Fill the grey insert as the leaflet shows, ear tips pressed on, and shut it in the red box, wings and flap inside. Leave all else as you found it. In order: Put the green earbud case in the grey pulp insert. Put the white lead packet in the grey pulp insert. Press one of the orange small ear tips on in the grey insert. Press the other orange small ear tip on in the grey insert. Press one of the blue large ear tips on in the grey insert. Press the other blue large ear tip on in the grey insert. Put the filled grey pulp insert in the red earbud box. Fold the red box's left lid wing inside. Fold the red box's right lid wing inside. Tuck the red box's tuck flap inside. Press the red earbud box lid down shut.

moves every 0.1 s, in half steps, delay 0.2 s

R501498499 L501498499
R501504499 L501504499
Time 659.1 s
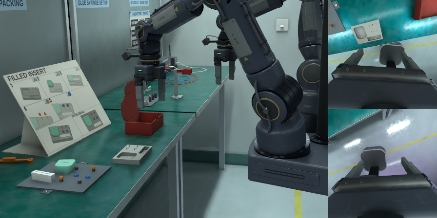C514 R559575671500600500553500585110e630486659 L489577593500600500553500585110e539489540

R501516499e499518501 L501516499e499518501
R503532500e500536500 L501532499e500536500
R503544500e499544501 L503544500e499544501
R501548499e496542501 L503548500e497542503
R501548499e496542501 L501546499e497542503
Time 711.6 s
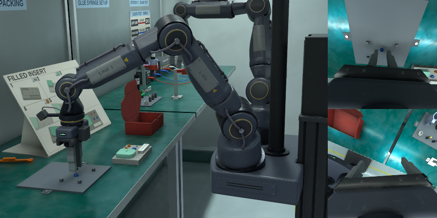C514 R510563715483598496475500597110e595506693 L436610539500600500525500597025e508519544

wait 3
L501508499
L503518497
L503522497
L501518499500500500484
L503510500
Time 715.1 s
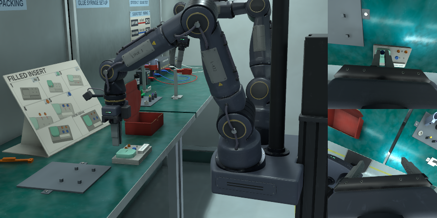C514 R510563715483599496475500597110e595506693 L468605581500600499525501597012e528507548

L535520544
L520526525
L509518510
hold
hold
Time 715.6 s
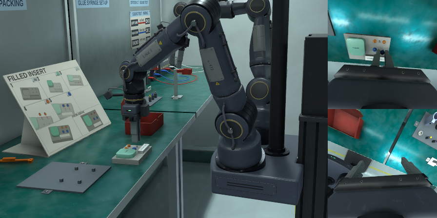C514 R510563715483598496475500597110e595506693 L476609592500600500525500597012e526507551

hold
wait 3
L500500497
hold
hold
hold
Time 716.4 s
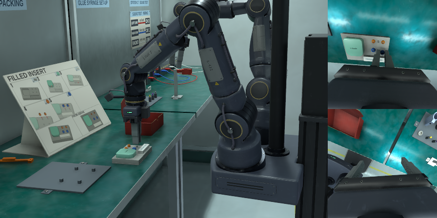C514 R510563715483598496475500597110e595506693 L476610592500600500525500597012e526507551

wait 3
L501502499
L501508499
L501510499
L501508499
L501508499
L501508499
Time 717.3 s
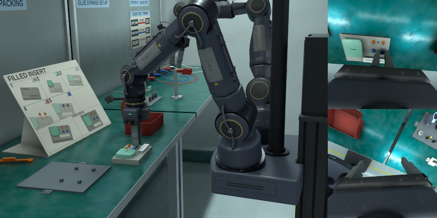C514 R510563715483598496475500597110e595506693 L476612592500600500525500597012e525507551

L501510499
L501512499
hold
hold
L501500499
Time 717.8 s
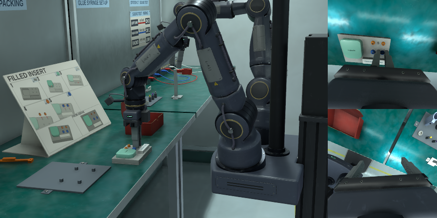C514 R510564715483598496475500597110e595506693 L476613592500600500525500597012e524508552

L501496499
hold
hold
hold
L501498499500500500510
L501498499500500500507
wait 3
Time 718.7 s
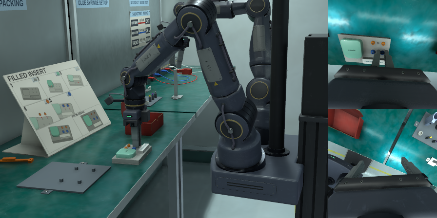C514 R510563715483598496475500597110e595506693 L476613592500600500525500597012e524507552

hold
L501494499
L501482499
L497478497503500506500
L489484494505500514500
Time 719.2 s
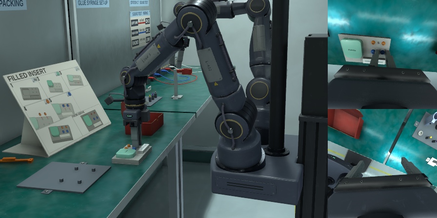C514 R510563715483598496475500597110e595506693 L476612592500600500525500597019e525507551

L483490491507500523531
L482494489507500526500
L486494491506500522500
L493496495
hold
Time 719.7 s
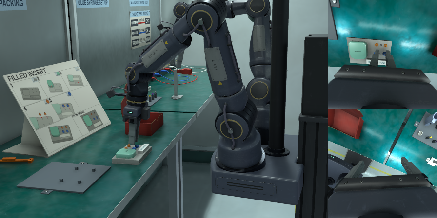C514 R510563715483598496475500597110e595506693 L472608590483598505525499597019e533506547

hold
hold
hold
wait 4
L501508499
L501518499499500501500
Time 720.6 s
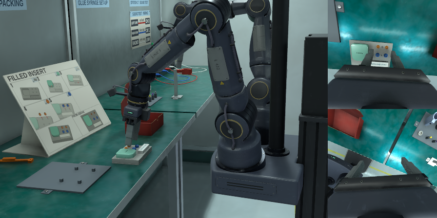C514 R510563715483598496475500597110e595506693 L471608590481598506525499597050e533506547

L501520499
L501514499500500500481
L501508499
hold
hold
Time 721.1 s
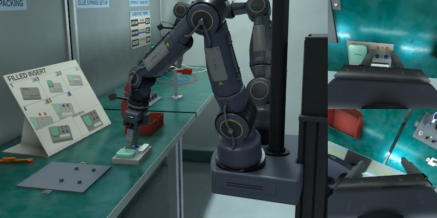C514 R510563715483598496475500597110e595506693 L471612590481598505525500597050e530506548

hold
hold
hold
L501498499500500500507
hold
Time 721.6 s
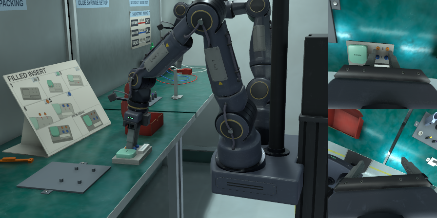C514 R510563715483598496475500597110e595506693 L471613589481598505525500597035e531506548

hold
hold
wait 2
L501478499
L501454499
L503442500
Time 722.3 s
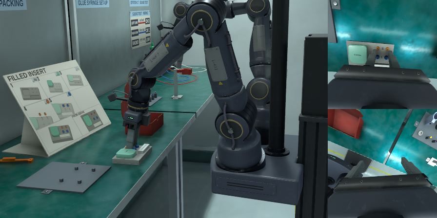C514 R510564715483598496475500597110e595506693 L471611589481598505525500597034e532506548

L501440501
L501446507
L503454519
L508470544
L514484571
